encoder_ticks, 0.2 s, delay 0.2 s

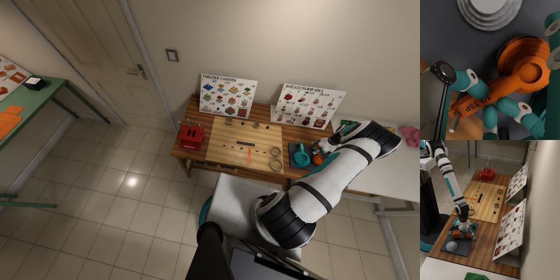R joints 35 71 65 -5 42 -129, 604 -390 64, 1 -7 -100, -13 99 -7, 16, tips 0 -17 132, 93 -30 143, 9 13 131, -9 12 132, -93 -30 143. Torso joints 886. Base. Camera 5 204 964, 45 15 -88, 31 -95 0
2441,2859,2784,1996,2520,585,16,0,-17,132,93,-30,143,9,13,131,-9,12,132,-93,-30,143,886,0,0,2048

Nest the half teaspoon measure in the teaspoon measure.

2441,2859,2784,1996,2520,585,21,0,-20,132,96,-31,142,11,15,131,-11,15,132,-96,-31,141,886,0,0,2048
